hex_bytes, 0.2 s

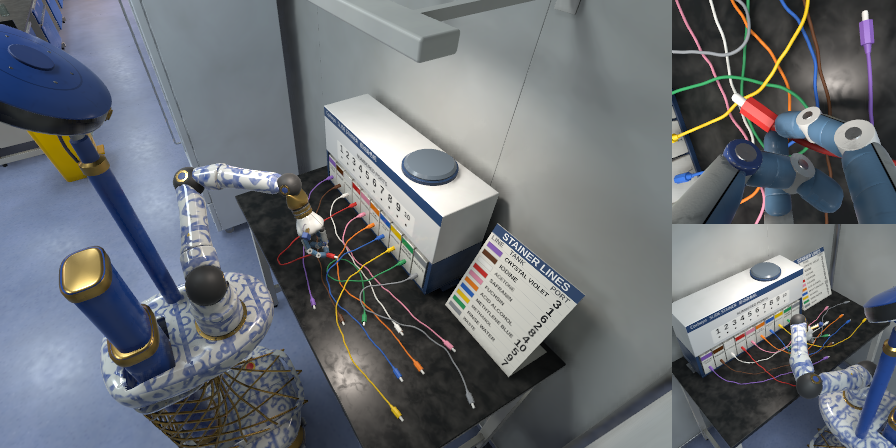R -68 915 791, 38 87 -32, -80 48 37, 14, tips 0 28 102, 6 -2 142, -10 -1 144. Base. Camera 1892, -2 70 71, 100 3 0

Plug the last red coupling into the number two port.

61987A6D680C7356C9E04800800800800800800800800800800800800
